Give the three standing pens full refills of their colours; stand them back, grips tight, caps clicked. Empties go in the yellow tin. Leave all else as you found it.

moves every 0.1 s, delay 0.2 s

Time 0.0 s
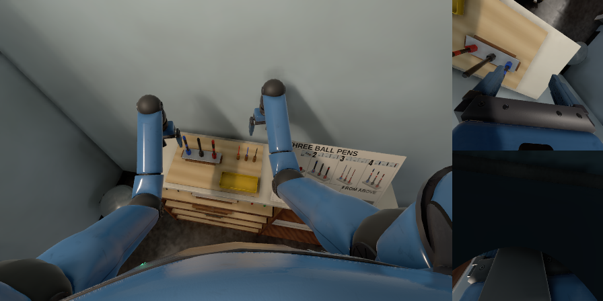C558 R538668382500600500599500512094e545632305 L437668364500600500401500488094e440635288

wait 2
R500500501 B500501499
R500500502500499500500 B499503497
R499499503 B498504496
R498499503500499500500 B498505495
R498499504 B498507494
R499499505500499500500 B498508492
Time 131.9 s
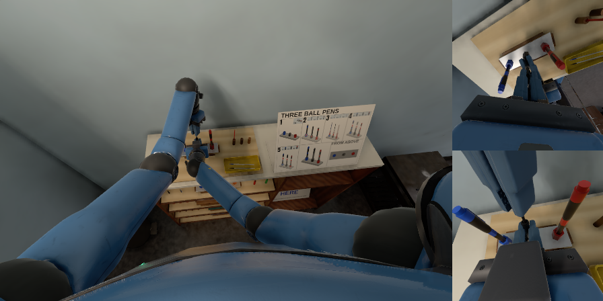C558 R463691386490550586599500512010e523641280 L464672383503599486587491451008e451613312

L499499497517499491500
L500499497519499506500
L502500498515499519500
L503500501500499522500
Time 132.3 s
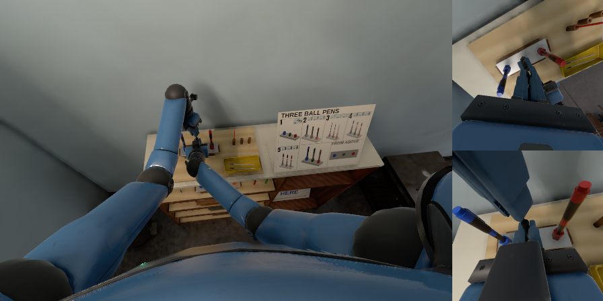C558 R464690386490550586599500511010e524641280 L464673383510599508587496450008e450627299

L503500503486499518500
L501498502487500504500
L498498500496500488500
L497499499501500486500
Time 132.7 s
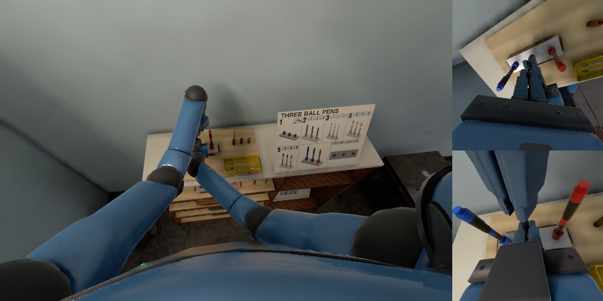C558 R463691386489550586599501512010e523641280 L464673383487599499586511450008e455620305

hold
hold
hold
hold
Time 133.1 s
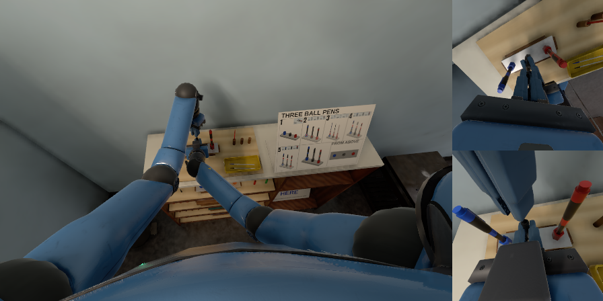C558 R464691386490550586599500511010e524641280 L464672383500600500587500450008e452622304

hold
L499500499
L499503498
L499505499
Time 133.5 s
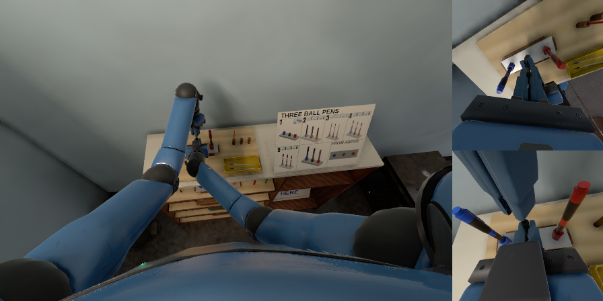C558 R464690386490550586599500512010e523641280 L464672383500600500587500450008e452622304

L500506500
L501505500
L501505500
L500506500
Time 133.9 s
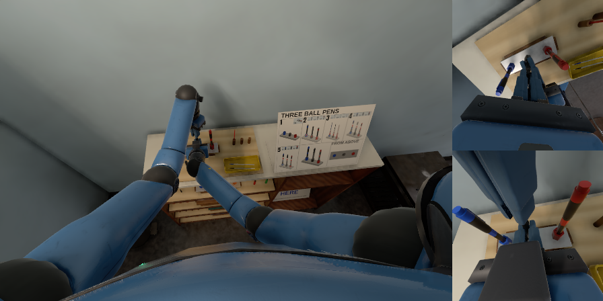C558 R464691386490550586599500512010e523641280 L464675383500600500587500450008e452622304

L500506500
L500505500
L500505500
L500505500
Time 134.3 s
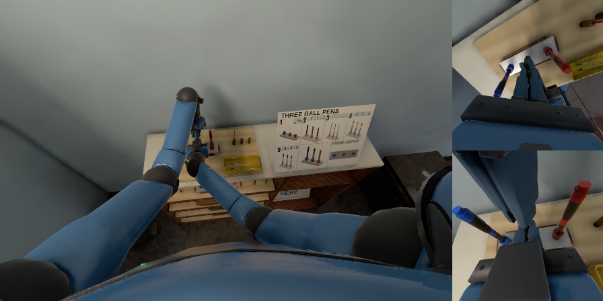C558 R464691386490550586599500512010e524641280 L464677383500600500587500450008e452622304

L500504500
L500503500
hold
L500500500
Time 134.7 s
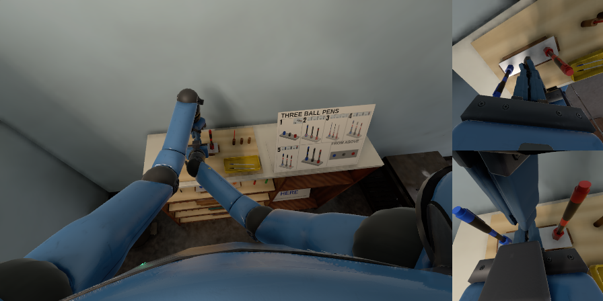C558 R464691386490550586599500512010e523641280 L464678383500600500587500450008e452622304

hold
hold
R500500500
hold
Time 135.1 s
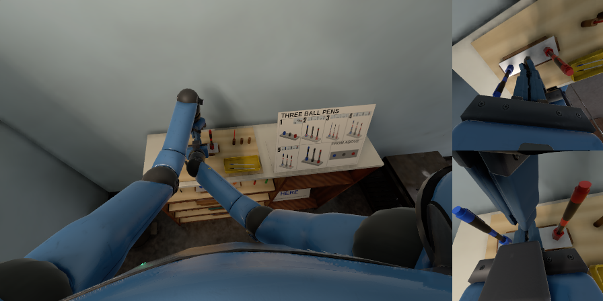C558 R464690386490550586599500512010e524641280 L464678383500600500587500450008e452623303

hold
L500501500500522499500
L500501500500544499500
L500501500500552500500
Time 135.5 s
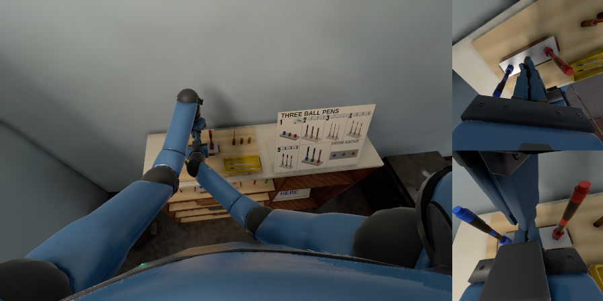C558 R464691386490550586599500512010e524641280 L464678383500600500579500439008e452623304

L500502500500553500500
L500502500500553500500
L500501500500552500500
L500501500500553500500
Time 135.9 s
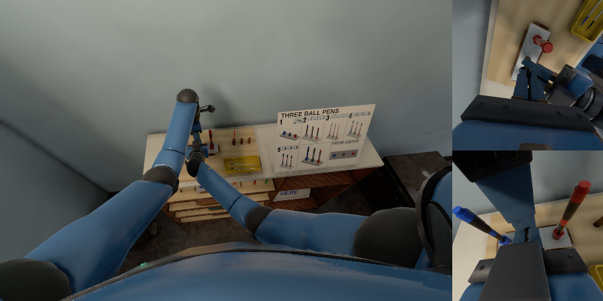C558 R464691386490550586599500512010e523641280 L464679383500600500512500401008e452623304

L500502499500553500500
L500502499500553500500
L500501499499553500500
L500502500499552500500
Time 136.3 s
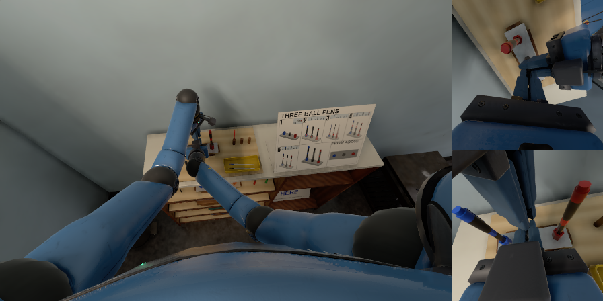C558 R464691386490550586599500512010e524641280 L464679383500600501437501423008e452623303

L500502500500552500500
L500501499500553500500
L500501499500553500500
L500502499500553500500
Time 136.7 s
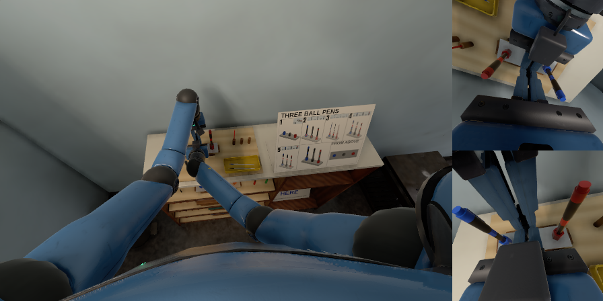C558 R464691386490550586599500512010e523641280 L464679383500600500400500491008e452623304

L500502499500553500500
L499501499500553500500
L499502499500553500500
L499502500500552500500
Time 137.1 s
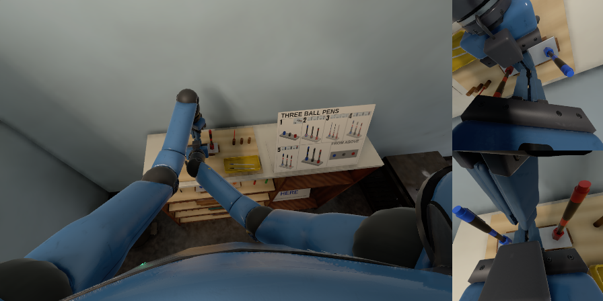C558 R464690386490550586599500512010e523641280 L464679383501600500425500566008e452623304

L499502499500552500500
L499502499500553501500
L499502500500553501500
L499502500500553500500
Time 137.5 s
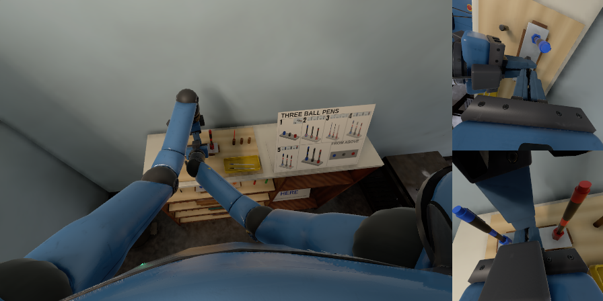C558 R463691386490550586599500512010e523641280 L464679383501600500495500600008e452623304

L499502500500553500500
L499502500500553500500
L499502500500552500500
L500502500500552500500
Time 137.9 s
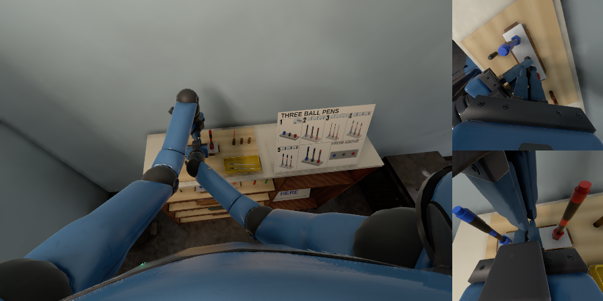C558 R463691386490550586599500512010e523641280 L464679383501600500569500573008e452622304

L500502500500549500510
L500501500500531500509
hold
hold
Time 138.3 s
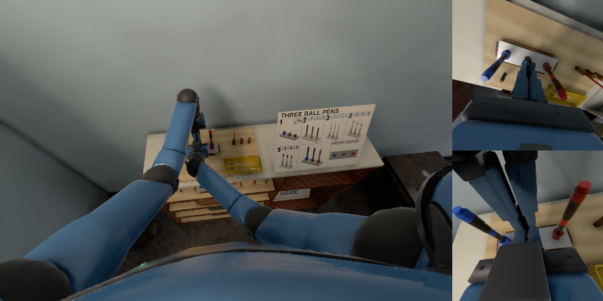C558 R464691386490550586599500512010e523641280 L464679383500600500599500516008e452622304

L499501500500500500500
hold
L500500500500496500500
L501500500500477500500
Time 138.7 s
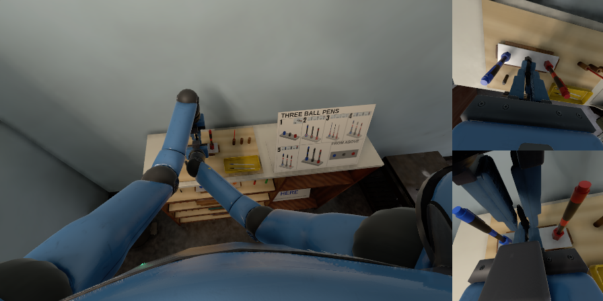C558 R464690386490550586599500512010e524641280 L464679383500600499599500514017e452622304

L500499500500457500500
L500499500500448500500
L500500500500447500500
L500500500500447500500
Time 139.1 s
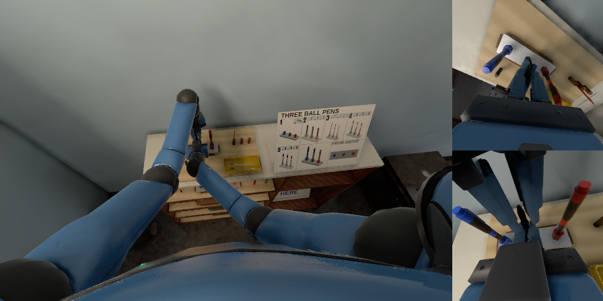C558 R464691386490550586599500512010e524641280 L464679383500600500578500563017e452622304

L500499500500446500500
L500499500500446500500
L500500500500446500500
L500500499499446500500
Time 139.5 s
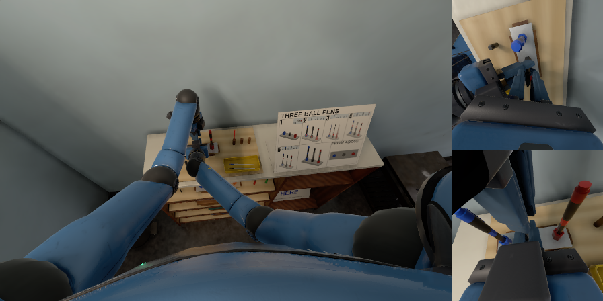C558 R464691386490550586599500512010e524641280 L464679383501600500508500600017e452623303

L500500499499447500500
L500500500500447500500
L500500500500446500500
L500500500499446500500
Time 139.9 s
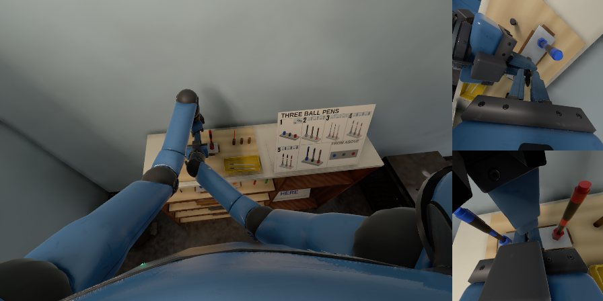C558 R464691386490550586599500512010e524641280 L464679382501600500433500574017e452623303

L500500500499446500500
L500499500500446500500
L500499500500447500500
L500500500500447500500
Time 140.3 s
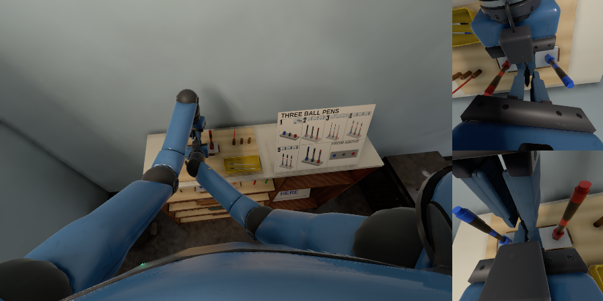C558 R464691386490550586599500512010e524641280 L464679383501600500400501501017e452623303

L500500500500446500500
L500500500499446500500
L500500500499447500500
L500499500500447500500
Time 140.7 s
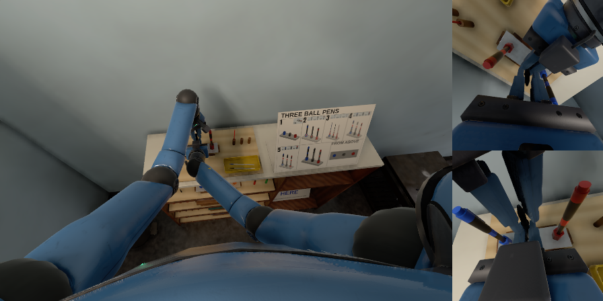C558 R464690386490550586599500512010e524641280 L464679383500600500430500428017e452622304

L500499500500446500500
L500500500500446500500
L500500500500447500500
L500500499500447500500
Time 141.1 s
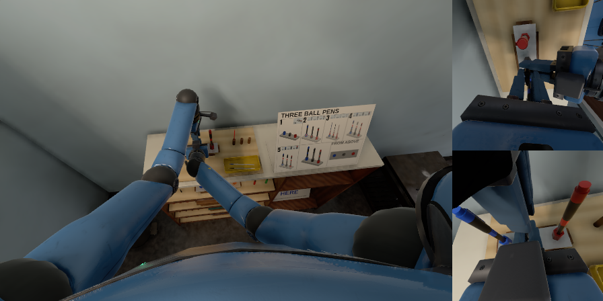C558 R464691386490550586599500512010e524641280 L464679383501600500504500400017e452622304

L500499500500446500500
L500500500499446500500
L500500500499450500500
L500500500500469501500
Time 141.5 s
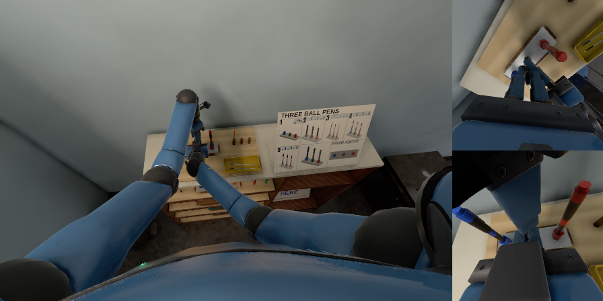C558 R464691386490550586599500512010e524641280 L464679383501600500576499435017e452622304

hold
L501499500500499500500
L500499500500500500483
hold
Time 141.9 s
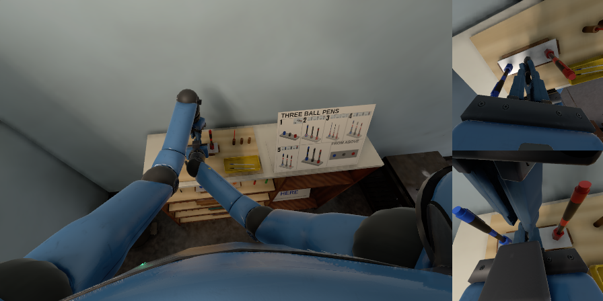C558 R464690386490550586599500512010e524641280 L464679383500600500591500458017e452622304

hold
hold
L500500500
hold
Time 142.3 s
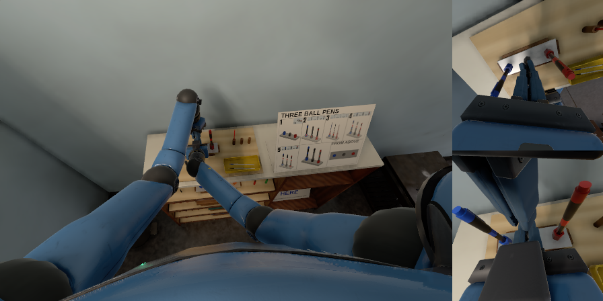C558 R464691386490550586599500512010e523641280 L464679383500600500591500458009e452622304

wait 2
L500500500500523500500
L500500500500545500500
L500500500500553499500
L500500500500553499500
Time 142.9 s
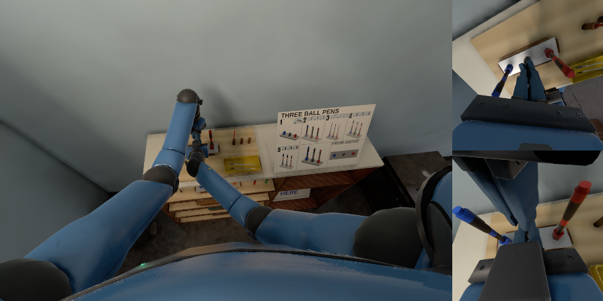C558 R464691386490550586599500512010e523641280 L464679383500600500578500437008e452622304

L500500500500554500500
L500500499500554500500
L500500499500554500500
L500500499500553500500
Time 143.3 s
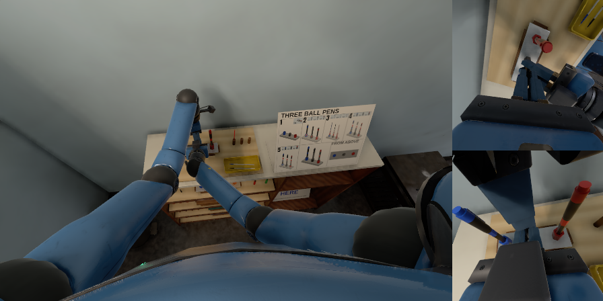C558 R464691386490550586599500512010e524641280 L464679383500600500508500400008e452622304

L500500500500553500500
L500500500500554500500
L500500499500554500500
L500500499500553500500
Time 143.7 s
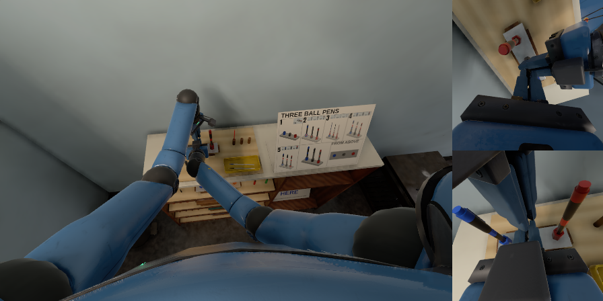C558 R464691386490550586599500512010e524641280 L464679383500600500433500425008e452623304

L500500499499553500500
L500500499499554500500
L500500499500554500500
L500500499500554500500
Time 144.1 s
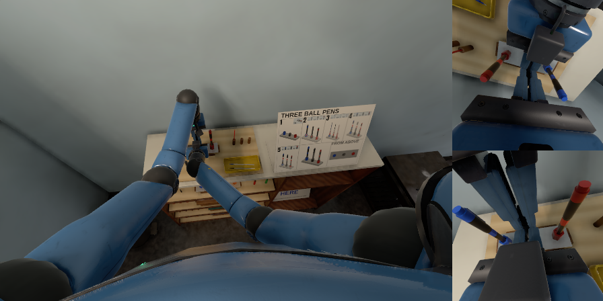C558 R464690386490550586599500512010e524641280 L464679383500600500400500497008e452622304

L500500499500553500500
L499500499500553500500
L499500499500554500500
L499500499500554500500
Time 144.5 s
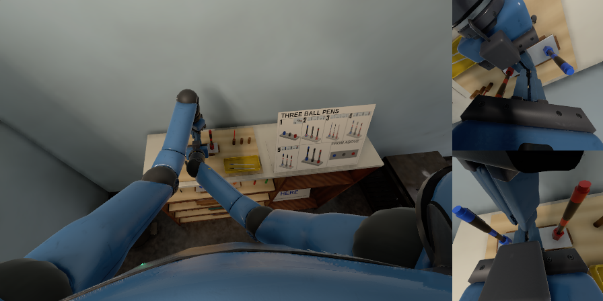C558 R464690386490550586599500512010e524641280 L464679383501600500429500571008e452623303

L500500500500553500500
L500500500500553500500
L499500500500554500500
L499500500501554500500
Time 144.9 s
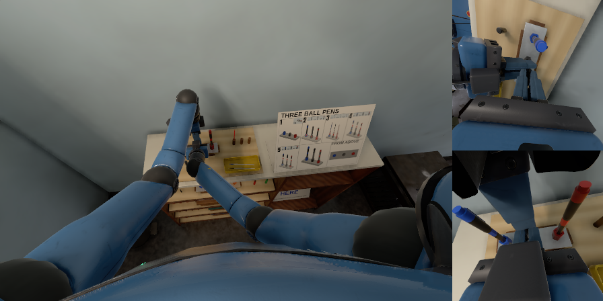C558 R464691386490550586599500512010e523641280 L464679383501600500503500600008e452622304

L499500500501553500500
L500500500500553500500
L500500500500554500500
L500500500501550500510
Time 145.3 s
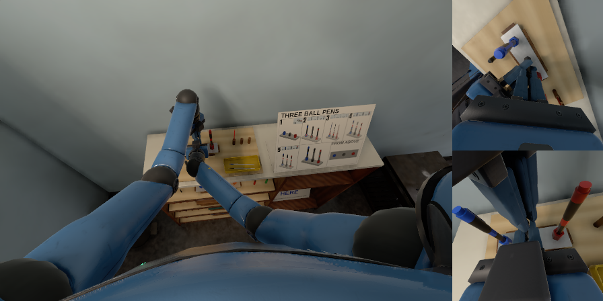C558 R463691386490550586599500512010e523641280 L464679383501600500575500567008e452622304

L500500500501531500508
L500500500500511500500
hold
hold
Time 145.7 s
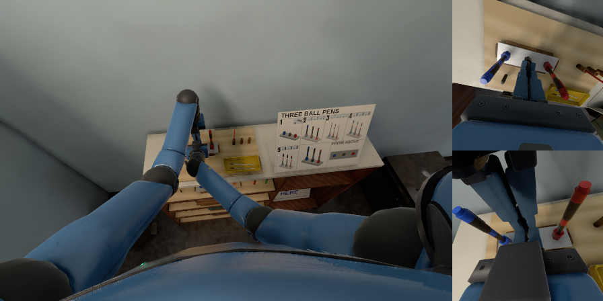C558 R464691386490550586599500512010e523641280 L464679383500600500599500515009e452622304

hold
L500500500500496500500
L500500500500477500500
L500499500500456500500
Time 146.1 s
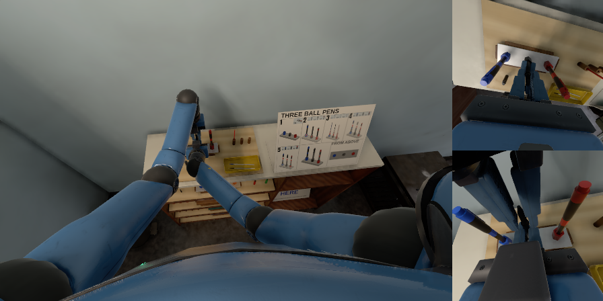C558 R464691386490550586599500512010e524641280 L464679383500600500599500515016e452622304

L500499499500447500500
L500500499500446500500
L500500500499446500500
L500500500499446500500
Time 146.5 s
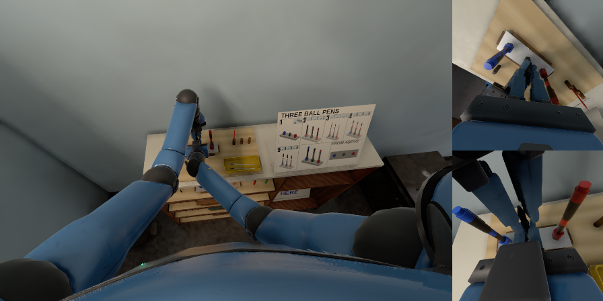C558 R464691386490550586599500512010e524641280 L464679382501600500570499571016e452623303

L500500500500445501500
L500500500500445501500
L500500500500446500500
L500499500500449500500
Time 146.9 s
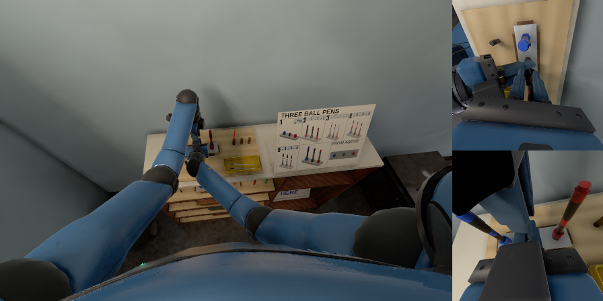C558 R464691386490550586599500512010e524641280 L464679382500600500495500600016e452623303

L500500500500468500500
hold
hold
hold
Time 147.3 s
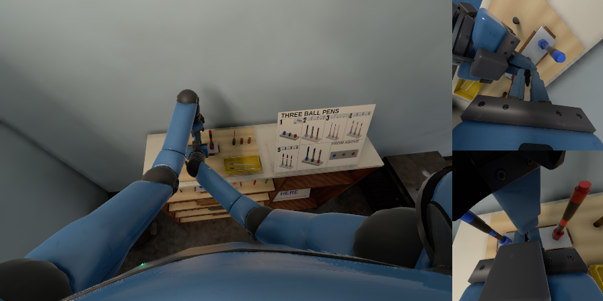C558 R464691386490550586599500512010e524641280 L464679383500600500440500580016e452623304

R500500500500500500504 L500499500500500500494
hold
hold
hold
L500500500500500500497
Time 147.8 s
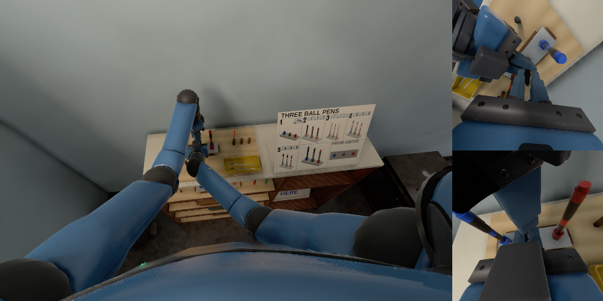C558 R464691386490550586599500512010e524641280 L464679383500600500440500580011e452623304

hold
L500500500500500500497
hold
L500500500500512500500
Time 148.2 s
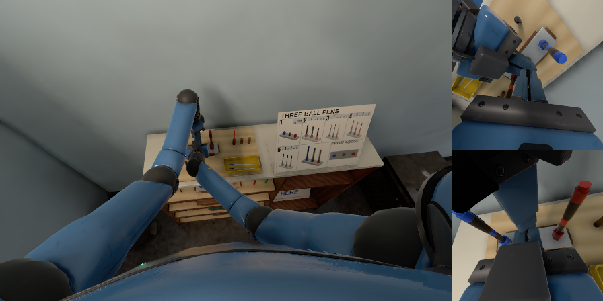C558 R464691386490550586599500512011e523641280 L464679383500600500440500580008e452623304

L500500500500534500500
L500500500500550500500
L500500499500554500500
L500500499500554500500
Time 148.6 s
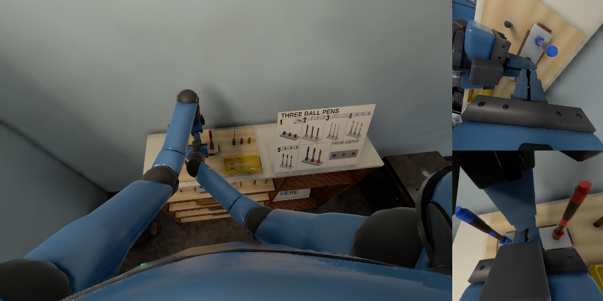C558 R464691386490550586599500512011e524641280 L464679383500600500480500598008e452622304

L500500499500555500500
L500500500500555500500
L500500500500555500500
L500501499500554500500
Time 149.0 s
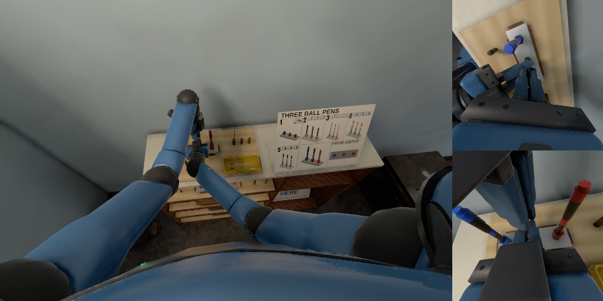C558 R464690386490550586599500512011e524641280 L464679383500600500559500581008e452622304

L500501499500554500500
R500500501500500500516 L500501499500543500521
L500500499500521500500
hold
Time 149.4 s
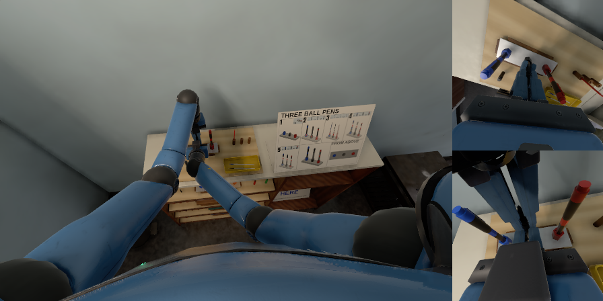C558 R463691386490550586599500511011e523641280 L464679383500600500598500519009e452623304

hold
L500500501
hold
hold
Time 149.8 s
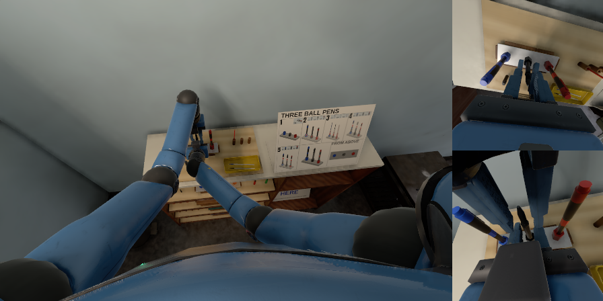C558 R464691386490550586599500511027e523641280 L464680382500600500599500514030e452623303

hold
R502497489498500500500 L500488500500488500500
R505493480497500500496 L500477499500474500500
R514487476496500500500 L498473496500462500500
R523482478496500499500 L496475491500453500500
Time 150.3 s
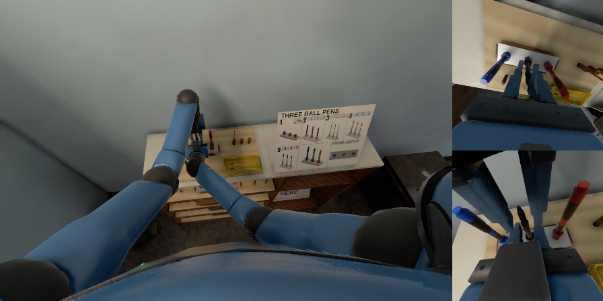C558 R464690383490551585599500511027e526642276 L464676383500600500596500527030e452622303

R531480487495500499500 L492484485499449500500
R536479496495500499500 L488495479499447500500
R534480500496500499500 L486502477499446500500
R529483500497500500500 L486504477499446500500
